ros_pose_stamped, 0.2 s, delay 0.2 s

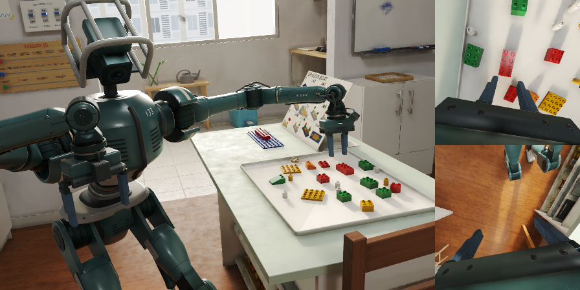R 343 -237 182, 0 0 -100, 0 100 0, 110. L 393 642 66, 11 -6 -99, -48 -87 0, 41. Base. Camera 1091 -579 558, -70 65 -31, 69 72 -7
right_pose: {position: {x: 0.3426, y: -0.2368, z: 0.1819}, orientation: {x: 0.000, y: 1.000, z: 0.000, w: 0.000}}
right_gripper: {position: 0.1100}
left_pose: {position: {x: 0.3931, y: 0.6424, z: 0.0662}, orientation: {x: 0.966, y: -0.249, z: 0.060, w: 0.017}}
left_gripper: {position: 0.0406}
base: {forward: 0.0000, left: 0.0000, turn_left: 0.000}

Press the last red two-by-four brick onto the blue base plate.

right_pose: {position: {x: 0.3425, y: -0.2369, z: 0.1820}, orientation: {x: 0.000, y: 1.000, z: 0.000, w: 0.000}}
left_pose: {position: {x: 0.4277, y: 0.6324, z: 0.0537}, orientation: {x: 0.967, y: -0.245, z: 0.061, w: 0.017}}
left_gripper: {position: 0.0411}
base: {forward: -0.0001, left: 0.0000, turn_left: 0.000}
